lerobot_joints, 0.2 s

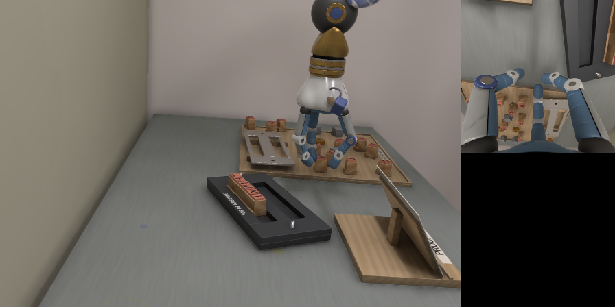R joints 0 31 -4 103 4 45 18, 523 -24 69, 1 1 -100, 91 -41 0, 25, tips 0 -34 147, 12 7 146, -12 7 147. Torso joints 542. Base. Camera 694 803 347, -2 -95 -32, -100 0 6
{"j1.pos": -0.2, "j2.pos": 31.3, "j3.pos": -4.4, "j4.pos": 103.2, "j5.pos": 3.8, "j6.pos": 45.2, "j7.pos": 18.3, "grip.pos": 18, "thumb_x.pos": 0.0, "thumb_y.pos": -33.8, "thumb_z.pos": 146.7, "index_x.pos": 12.3, "index_y.pos": 7.0, "index_z.pos": 146.4, "middle_x.pos": -11.9, "middle_y.pos": 6.9, "middle_z.pos": 146.6, "t1.pos": 542.1, "forward.pos": 0.0, "left.pos": 0.0, "turn_left.pos": 0.0}

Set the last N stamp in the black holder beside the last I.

{"j1.pos": 2.4, "j2.pos": 26.9, "j3.pos": -9.2, "j4.pos": 111.5, "j5.pos": 6.4, "j6.pos": 42.0, "j7.pos": 25.6, "grip.pos": 17, "thumb_x.pos": 0.0, "thumb_y.pos": -34.6, "thumb_z.pos": 146.4, "index_x.pos": 12.8, "index_y.pos": 7.3, "index_z.pos": 146.6, "middle_x.pos": -12.2, "middle_y.pos": 7.2, "middle_z.pos": 146.4, "t1.pos": 542.0, "forward.pos": -0.2, "left.pos": 0.0, "turn_left.pos": 0.0}
